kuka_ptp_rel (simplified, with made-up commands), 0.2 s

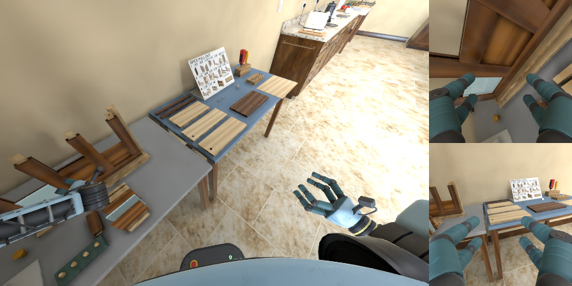R joints -44 120 -57 131 -102 -95 -107, 271 -340 1020, 89 44 -9, 44 -90 -7, 60, tips 19 -38 131, 19 38 131, -19 38 131, -19 -38 131. L joints 63 75 -104 116 9 -87 142, 431 479 915, 43 72 -54, -3 -58 -81, 75, tips 19 46 131, 19 -46 131, -19 -45 131, -19 45 131. Torso joints 768. Base. Camera 128 -12 1463, 63 -10 -77, -16 -99 0

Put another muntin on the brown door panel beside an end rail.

R: GRIP(60.3)
L: PTP_REL {A1 0.74, A2 2.64, A3 3.50, A4 -0.58, A5 12.56, A6 3.82, A7 0.71}
L: GRIP(75.1)
